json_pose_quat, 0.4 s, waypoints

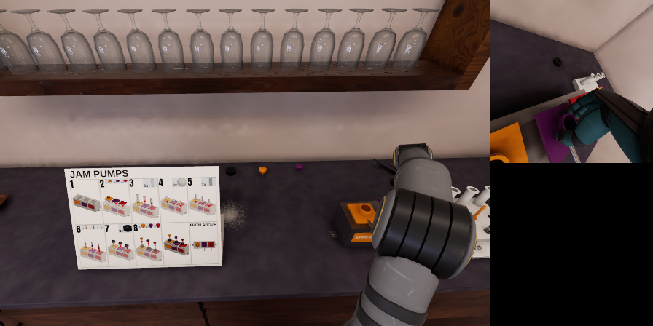R 455 -321 146, -11 9 -99, 39 -91 -12, 26, tips 13 18 105, 18 56 105, 3 56 105. Base. Camera 25 155 662, 78 -3 -63, -4 -100 0
{"arm": {"position": [0.455, -0.321, 0.146], "rotation": [0.053, -0.976, -0.205, 0.044], "gripper": 0.026, "thumb": [0.013, 0.018, 0.105], "index": [0.018, 0.056, 0.105], "middle": [0.003, 0.056, 0.105]}, "base": [0.000, 0.000, 0.000]}

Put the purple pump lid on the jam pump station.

{"arm": {"position": [0.458, -0.324, 0.138], "rotation": [0.046, -0.976, -0.207, 0.054], "gripper": 0.011, "thumb": [0.013, 0.029, 0.102], "index": [0.018, 0.051, 0.104], "middle": [0.003, 0.050, 0.103]}}
